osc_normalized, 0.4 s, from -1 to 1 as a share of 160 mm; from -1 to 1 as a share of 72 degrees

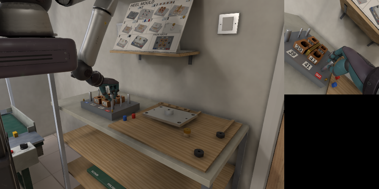R 386 220 105, 30 11 -95, 88 35 32, 7, tips 15 35 124, 24 57 125, 6 57 125, -10 43 56, -22 42 51. Base. Camera -9 -557 380, 58 76 -29, 80 -60 -1

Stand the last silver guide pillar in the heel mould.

[-0.001, -0.003, -0.017, 0.000, 0.000, 0.000, 1.00, 0.000, 0.000, 0.000, 0.000, 0.000, 0.000, 0.000, 0.000, 0.000, 0.000, 0.000, 0.000, 0.000, 0.000, 0.000, 0.000, 0.000, 0.000]
